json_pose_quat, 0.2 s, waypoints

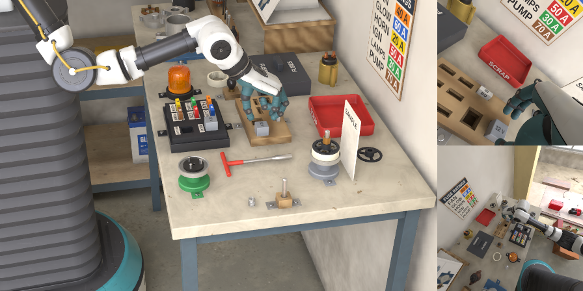R 550 -402 71, 0 -1 -100, 100 -5 0, 36, tips 15 21 125, 24 72 126, 6 72 125, -10 40 66, -22 39 59. Base. Camera 144 -1679 895, 19 80 -56, 97 -24 -1
{"arm": {"position": [0.550, -0.402, 0.071], "rotation": [0.002, 0.725, 0.689, -0.002], "gripper": 0.036, "thumb": [0.015, 0.021, 0.125], "index": [0.024, 0.072, 0.126], "middle": [0.006, 0.072, 0.125], "ring": [-0.010, 0.040, 0.066], "little": [-0.022, 0.039, 0.059]}, "base": [0.000, 0.000, 0.000]}

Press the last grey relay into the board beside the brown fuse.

{"arm": {"thumb": [0.015, 0.021, 0.124], "index": [0.023, 0.072, 0.125], "middle": [0.006, 0.073, 0.125], "little": [-0.021, 0.039, 0.058]}}
